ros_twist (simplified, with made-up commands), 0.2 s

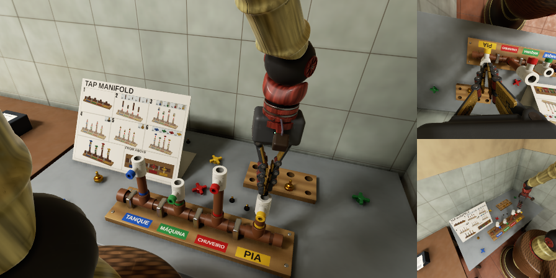R 318 -320 218, 0 1 -100, 16 99 1, 4. Base. Camera -118 -166 638, 82 -4 -57, -4 -100 2

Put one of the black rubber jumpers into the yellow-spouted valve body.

twist: {linear: {x: -0.009, y: 0.000, z: -0.018}, angular: {x: 0.00, y: 0.00, z: 0.00}}
gripper: {position: 0.000}
cmd_vel: {linear: {x: 0.000, y: 0.000}, angular: {z: 0.00}}
